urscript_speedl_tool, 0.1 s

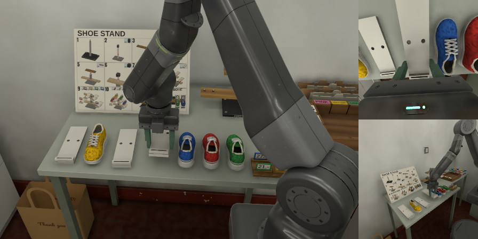R -57 633 730, -1 100 0, 100 1 -7, 57. Base. Camera 687, 0 60 80, 100 0 0

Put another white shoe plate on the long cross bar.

speedl(in_tool([0.104, 0.072, -0.181, 0.00, 0.00, 0.00]), a=5)
rq_move(148)
set_base([0.000, 0.000, 0.00])
